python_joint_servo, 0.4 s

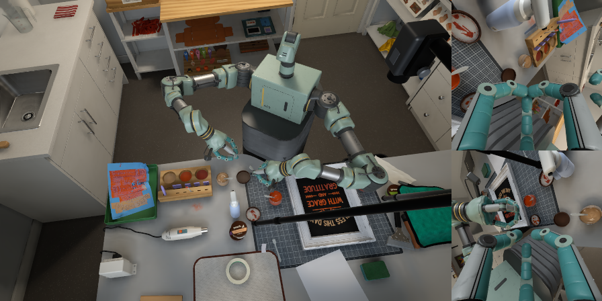R joints 105 36 -85 99 -74 83 -35, 455 -28 302, -15 62 -77, -33 -76 -56, 19, tips 0 -17 146, 15 9 147, -16 9 147. L joints 81 53 -71 124 -101 68 1, 445 81 209, 16 -70 -70, 58 -51 64, 5, tips 0 10 131, 7 -2 132, -12 -7 133. Torso joints 264. Base. Camera 945 308 1280, -43 -33 -84, -52 85 -7
right.servo_j([1.835, 0.630, -1.489, 1.721, -1.299, 1.450, -0.606])
right.gripper.move(0.019)
right.move_thumb(0.000, -0.017, 0.146)
right.move_index(0.015, 0.009, 0.147)
right.move_middle(-0.016, 0.009, 0.147)
left.servo_j([1.420, 0.917, -1.235, 2.161, -1.764, 1.184, 0.018])
left.gripper.move(0.005)
left.move_thumb(0.000, 0.010, 0.131)
left.move_index(0.007, -0.002, 0.132)
left.move_middle(-0.012, -0.007, 0.133)
torso.move(0.264)
base.move(0.000, 0.000, 0.000)

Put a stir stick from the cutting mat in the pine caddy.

right.servo_j([1.835, 0.630, -1.489, 1.722, -1.299, 1.450, -0.607])
right.move_index(0.015, 0.008, 0.147)
left.servo_j([1.416, 0.813, -1.203, 2.186, -1.837, 1.136, 0.235])
left.gripper.move(0.000)
left.move_thumb(0.000, 0.009, 0.131)
left.move_index(0.003, -0.002, 0.129)
left.move_middle(-0.007, -0.004, 0.129)
